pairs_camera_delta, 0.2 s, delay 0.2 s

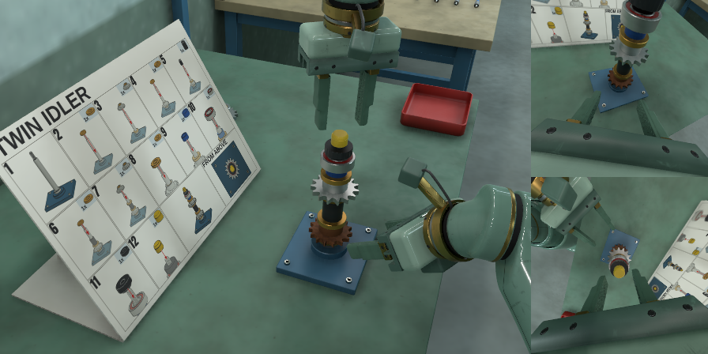R 98 -78 723, -1 80 59, -97 13 -18, 44. L 150 84 762, -47 16 87, 79 -36 49, 64. Base. Camera 610, 0 -80 -60

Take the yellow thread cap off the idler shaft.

R: position x=+1 y=+19 z=+14 rotation rx=+0.0 ry=+0.0 rz=+0.0 | L: position x=+0 y=+0 z=+0 | base forward=+0 left=+0 turn_left=+0.0
